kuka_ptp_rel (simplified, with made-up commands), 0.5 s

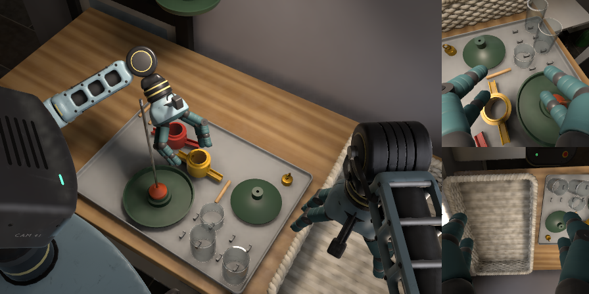R joints 8 122 18 121 -49 94 125, 338 -307 349, 0 0 -100, 0 100 0, 112, tips 19 -66 131, 19 66 131, -19 66 131, -19 -66 131. L joints 42 30 -36 87 95 -93 20, 462 68 137, -26 -71 -65, -94 34 1, 66, tips 19 42 131, 19 -41 131, -19 -41 131, -19 41 131. Torso joints 688. Base. Camera -5 -303 970, 50 31 -81, 54 -84 1

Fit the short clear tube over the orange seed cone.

L: PTP_REL {A1 0.27, A2 -8.47, A3 -6.54, A4 -6.70, A5 -2.05, A6 -1.49, A7 -8.28}
L: GRIP(66.7)
